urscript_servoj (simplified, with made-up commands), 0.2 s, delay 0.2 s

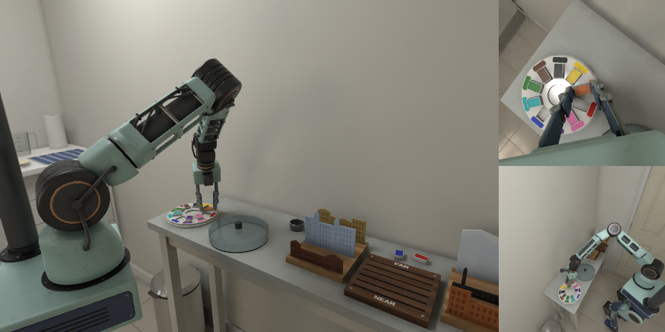R joints -5 59 54 97 121 -38 7, 441 433 42, 8 30 -95, 97 -25 0, 41. Torso joints 367. Base. Camera 59 -591 504, 47 84 -28, 87 -50 -4
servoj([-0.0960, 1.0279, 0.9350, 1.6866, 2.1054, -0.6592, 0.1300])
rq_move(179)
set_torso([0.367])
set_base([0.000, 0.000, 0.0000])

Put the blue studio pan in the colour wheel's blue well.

servoj([-0.0800, 1.0119, 0.9534, 1.6921, 2.1207, -0.6740, 0.1178])
rq_move(184)
